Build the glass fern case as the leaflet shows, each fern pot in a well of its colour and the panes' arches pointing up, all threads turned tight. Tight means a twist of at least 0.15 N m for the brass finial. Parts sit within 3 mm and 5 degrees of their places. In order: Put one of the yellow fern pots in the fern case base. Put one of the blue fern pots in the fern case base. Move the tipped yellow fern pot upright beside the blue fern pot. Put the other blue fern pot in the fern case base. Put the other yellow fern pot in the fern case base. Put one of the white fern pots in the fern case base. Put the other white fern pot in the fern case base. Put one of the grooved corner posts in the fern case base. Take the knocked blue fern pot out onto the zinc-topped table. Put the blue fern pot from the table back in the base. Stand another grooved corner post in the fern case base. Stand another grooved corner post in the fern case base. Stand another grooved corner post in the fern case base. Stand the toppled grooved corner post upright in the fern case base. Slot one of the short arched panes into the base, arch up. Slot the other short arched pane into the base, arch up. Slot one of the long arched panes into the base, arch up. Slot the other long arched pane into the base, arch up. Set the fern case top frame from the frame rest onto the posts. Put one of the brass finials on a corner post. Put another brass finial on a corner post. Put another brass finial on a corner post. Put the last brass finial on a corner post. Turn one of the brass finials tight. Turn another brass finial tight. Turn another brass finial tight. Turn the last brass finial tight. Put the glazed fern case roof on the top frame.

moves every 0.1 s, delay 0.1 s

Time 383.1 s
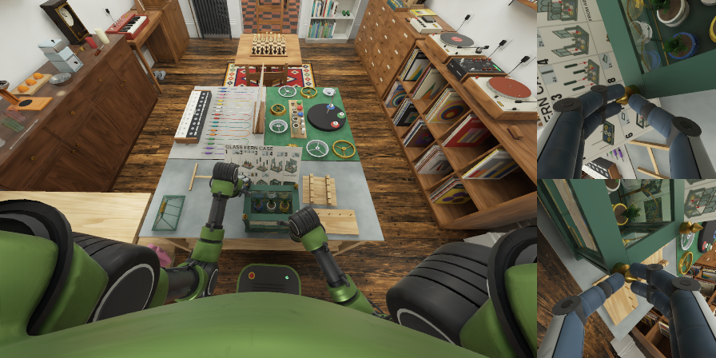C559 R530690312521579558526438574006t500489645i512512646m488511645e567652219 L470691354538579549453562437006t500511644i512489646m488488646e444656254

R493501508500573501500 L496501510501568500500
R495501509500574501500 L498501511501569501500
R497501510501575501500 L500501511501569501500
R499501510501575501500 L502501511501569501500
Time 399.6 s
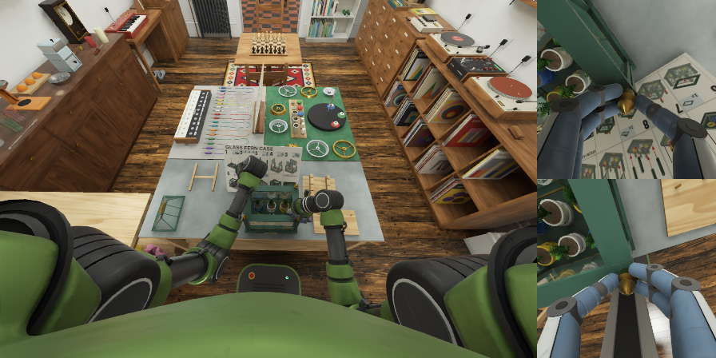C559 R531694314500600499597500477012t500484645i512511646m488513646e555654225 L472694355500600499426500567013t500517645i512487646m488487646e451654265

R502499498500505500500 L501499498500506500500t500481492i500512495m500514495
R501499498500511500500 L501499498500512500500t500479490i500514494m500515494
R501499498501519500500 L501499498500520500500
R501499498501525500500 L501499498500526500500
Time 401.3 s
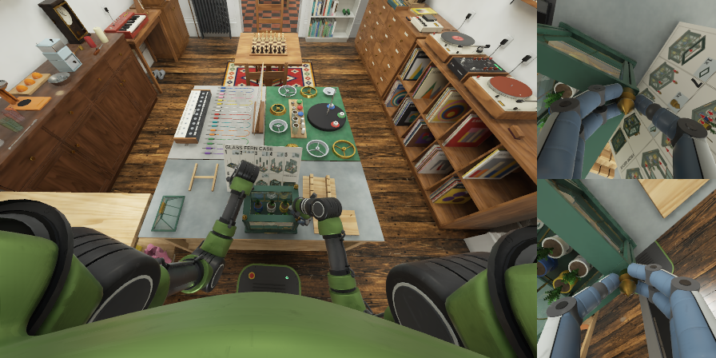C560 R531694314500600499579500438010t500484644i512510645m488514646e557653218 L472694354500600499464501593011t500516644i512487646m488490645e447655258

L499498497500525501500i500515494m500510496
L499498497501518500500
hold
hold
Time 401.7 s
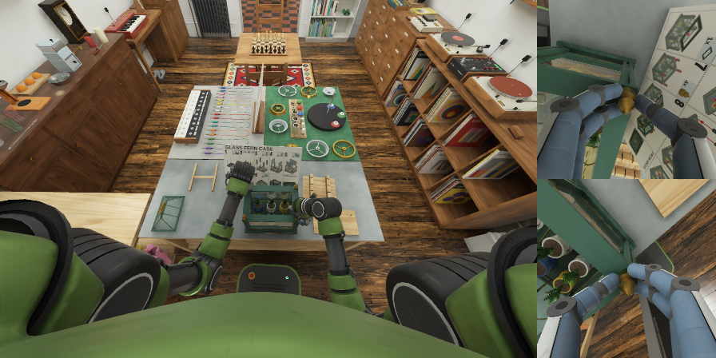C560 R531694314500600499579500438010t500484644i512510645m488514646e557653218 L472694354500600499489501599010t500516644i512487646m488491645e446655257

hold
hold
R500499498500500500500
hold
hold
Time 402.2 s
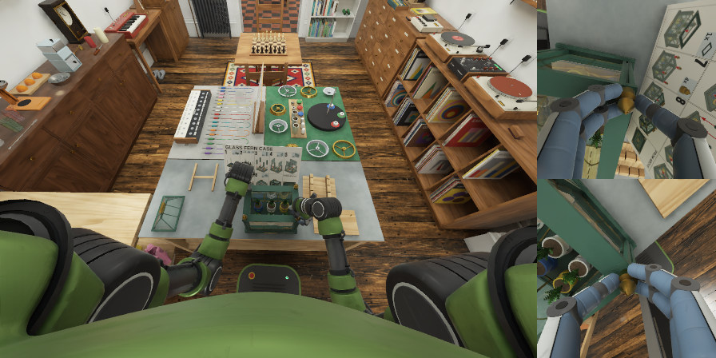C560 R531694314500600499579500439010t500485644i512510645m488514646e556653218 L472694355500600500491500600010t500516644i512487646m488491645e446655256

hold
R500499498500500500500
hold
Li500516493m500508497
hold
Rt500515494i500492497m500487495 Lt500485494i500511496m500506498
Rt500504499i500498500m500496499 L498498498t500496498i500503499m500502499
Rt500499500i500501500m500501500 Lt500501500i500499500m500499500
Rt500498500i500502500m500502500 L498498499t500502500i500498500m500498500
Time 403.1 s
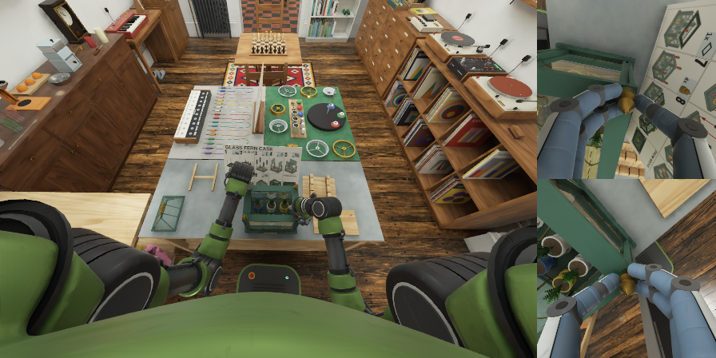C559 R530694314500600499579500439011t500484645i512510645m488514646e556653219 L472694355500600500492500600011t500517645i512486646m488491645e446655257

Rt500497500i500504500m500503500 L498498500t500503500i500497500m500496500
R499500499t500496500i500505500m500505500 Lt500504500i500495500m500495500
Rt500494500i500510500m500507500 L498496501t500506500i500493500m500489500
R499499499500501500500t500493500i500510500 L499489500t500504500m500488500
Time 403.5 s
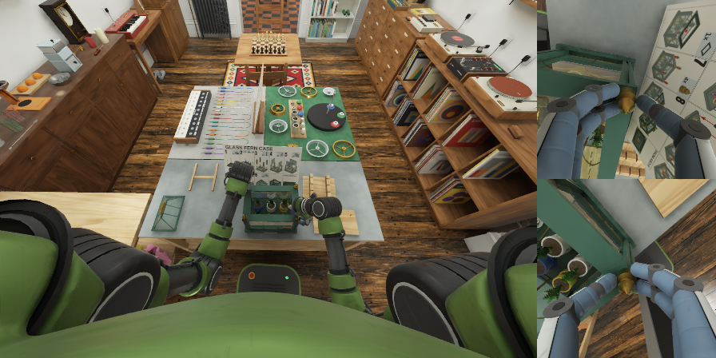C559 R531694314500600499579500439018t500480645i512514646m488517646e556653220 L471694355500600500492500600019t500521645i512483646m488486646e446655257

R500499499501502500500t500493500i500507500 L500479500500499499500t500501500
R500499499t500494501i500503501 L506467499500495496500m500497501
R500499499t500501501 L513459499499488490500t500500501
R499498499 L528460499498475479500
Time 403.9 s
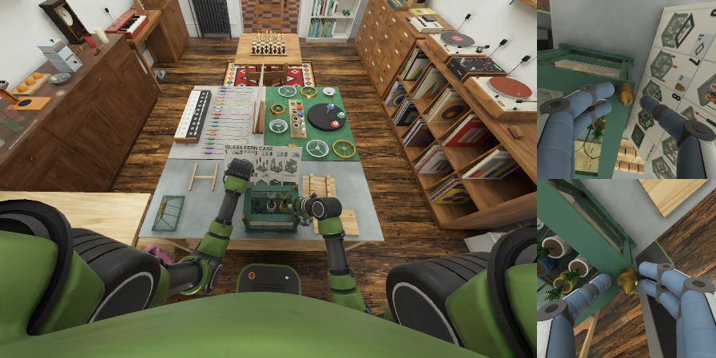C559 R531694314500600500578500438033t500473645i512523646m488523646e557653219 L472689356501600500491500600030t500524645i512478646m488475646e447655259

R499496500t500504500 L539465500497463469500
R499489500 L546471504496454463500
R500480501500499499500 L545474508495450461500
R502469505502496497500 L539475513495449461500
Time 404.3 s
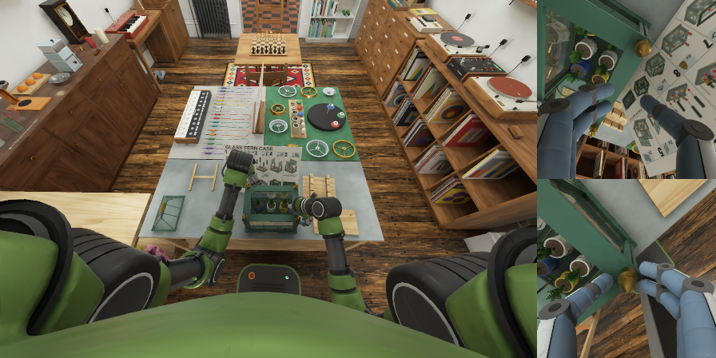C559 R530693314500600500578500437031t500475646i512523647m488523646e557653219 L481678356525597502464508593030t500524646i512477646m488477647e448655263

R506463513505490493500 L533475517495448461500
R513465529512478486500 L525476521495447462500
R519472543518466479500 L517477524494446464500
R520479555522457474500 L508479525493445465500
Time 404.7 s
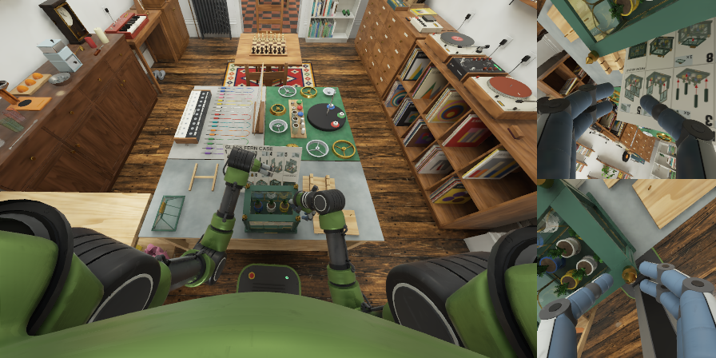C559 R532682319506600505584498446030t500476646i512523647m488523646e556654225 L496668362561575526426542552030t500524646i512477646m488477647e449654264

R517482560523453472500 L500481525493445466500
R510482562523451471500 L491485523493444467500
R503481562522449471500 L484489521493443469500
R495481560522447472500 L476493517492443470500
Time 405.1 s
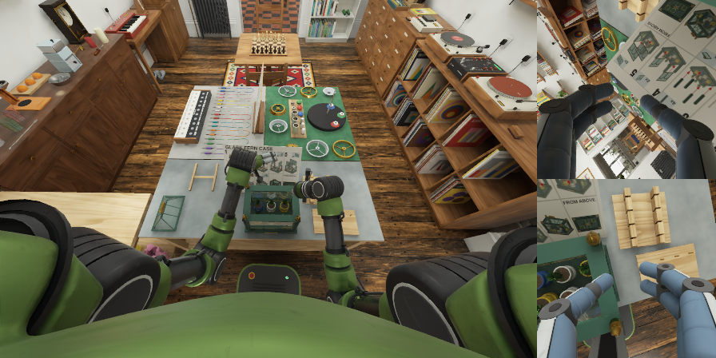C559 R538677336523591534597481484030t500476646i512523647m488523646e554656236 L498662370561556557429570507030t500524646i512477646m488477647e449654264

R488481557521446473500 L471497512492442471500
R481482553520446473500 L466502506492442473500
R475483548519445474500 L464506499492441474500
R469486541517444474500 L462511491491441475500
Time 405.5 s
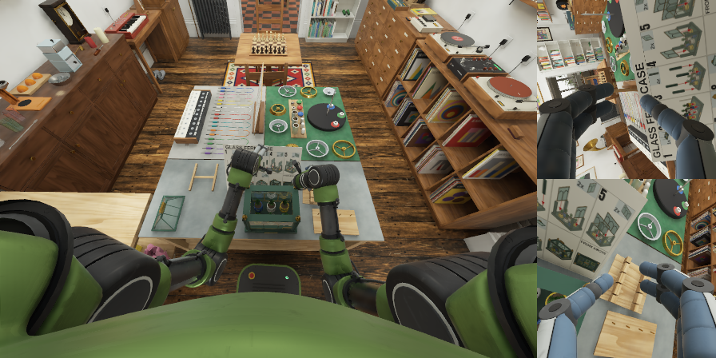C559 R537670357518571568581450531030t500476646i512523647m488523646e552656247 L490659377531546583468587464030t500524646i512477646m488477647e449654263

R466489534516443475500 L462514483491440476500
R463492526515443476500 L462517474490439478500
R462495519514442477500 L465519466490439479500
R463498511513442478500 L470521458490439481500
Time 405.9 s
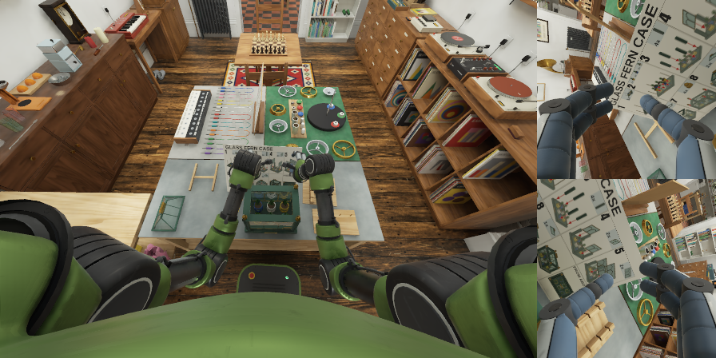C559 R524665372482553583525421556030t500476646i512523647m488523646e551655257 L475664373480554582530583453030t500524646i512477646m488477647e450654263

R465501504512441479500 L475521452490438482500
R469504497511441479500 L482521447489438484500
R473507491509440480500 L489520443489437485500
R480510485508440481500 L497519439489437487500
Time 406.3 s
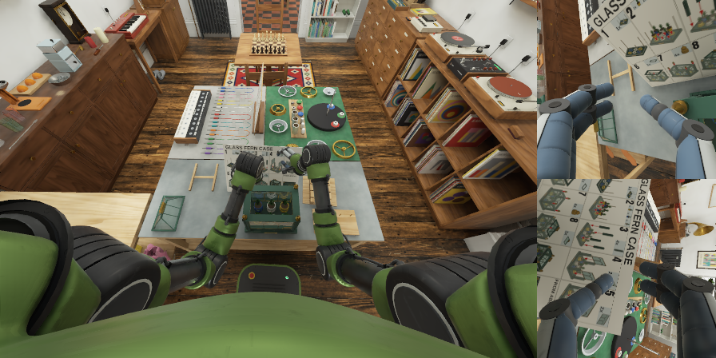C559 R512665375443552564469414541030t500476646i512523647m488523646e550653266 L465672357446570547572567482030t500524646i512477646m488477647e450655262

R486511481507439482500 L504517437489436489500
R495512477506439482500 L512515436488436491500
R502512476505438483500 L518513438488437493500
R511512476504438484500 L521514442487443496500
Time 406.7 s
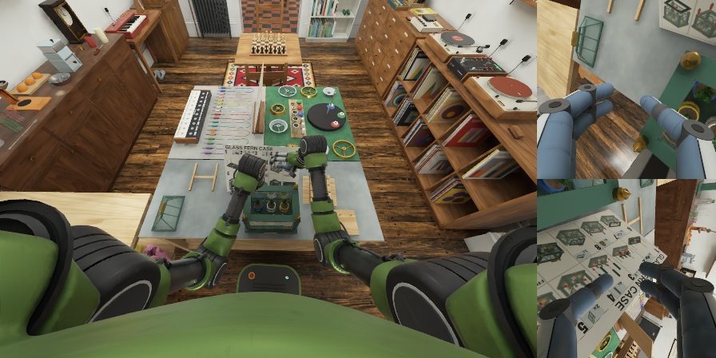C559 R506669369425562522436423499030t500476646i512523647m488523646e548650275 L465678336442581494576557530030t500524646i512477646m488477647e450655261

R518512477502438485500 L519516451488452498500
R527511479501438486500 L513521467492468500500
R533510482500438487500 L507523483
R539510487499437488500 L502518493
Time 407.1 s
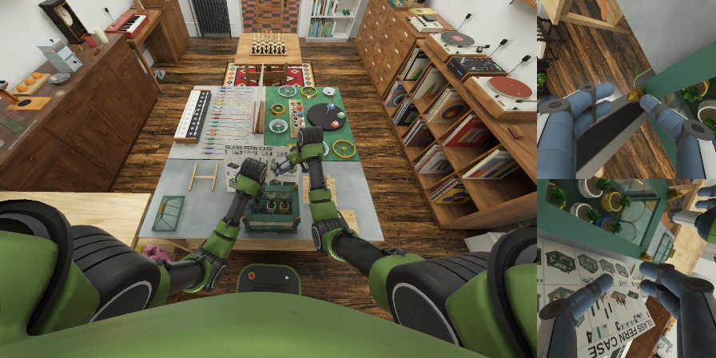C559 R511674360439575474442435451030t500476646i512523647m488523646e547646284 L472683318460579454552561560030t500524646i512477646m488477647e449655259

R543512491498439489500
R541519496497445491500 L500503499
R536526498497455493500
R523530499498472496500
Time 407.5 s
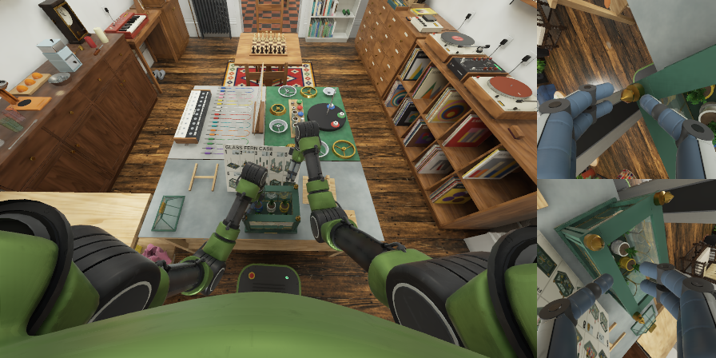C559 R525678356479579442479439424030t500476646i512523647m488523646e546642291 L472688317462578451548562562030t500524646i512477646m488477647e448655257

R512529499
R504520498500496499500
hold
hold
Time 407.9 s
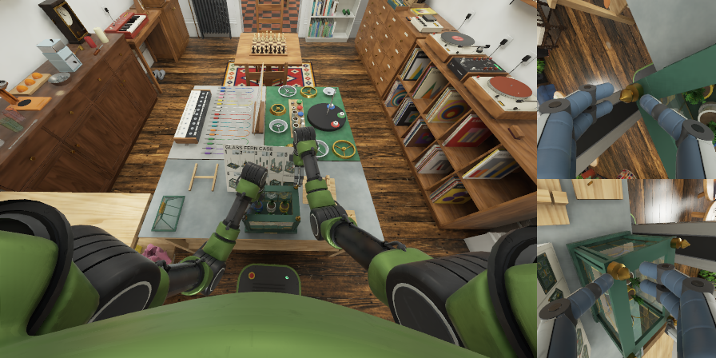C559 R532688356497578438496438422030t500476646i512523647m488523646e546641292 L472688317462579451548562562030t500524646i512477646m488477647e448655257

hold
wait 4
R499498499
hold
hold
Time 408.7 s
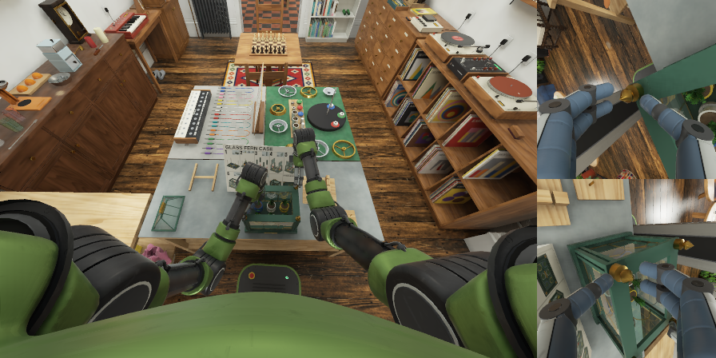C559 R532688356497578438496438422030t500476646i512523647m488523646e546641291 L472688317462579451548562562030t500524646i512477646m488477647e448655258

R500499499
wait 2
R500502499t500505500i500495500m500495500 L500502499t500494500i500504500m500505500
R500504499t500509500i500491500m500492500 L500504499t500490500i500508501m500509500
R500505498t500506498i500495499m500496499 L500505499t500493498i500504499m500505499
